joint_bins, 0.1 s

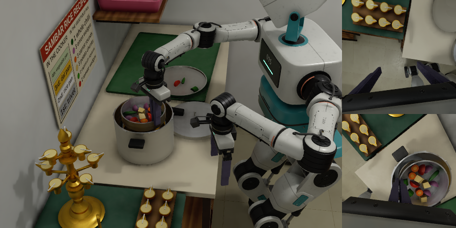R joints 98 -9 -88 38 -86 97 19, 569 28 184, 0 -1 -100, 47 -88 1, 3. L joints 106 63 -99 119 -81 92 -125, 390 275 158, 0 0 -100, 0 -100 0, 128. Torso joints 301. Base. Camera 684 1256 1190, -11 -78 -62, -99 16 -3

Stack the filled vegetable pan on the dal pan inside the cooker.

125 129 127 130 127 125 129 0 128 128 128 128 128 128 128 255 128 128 128 128
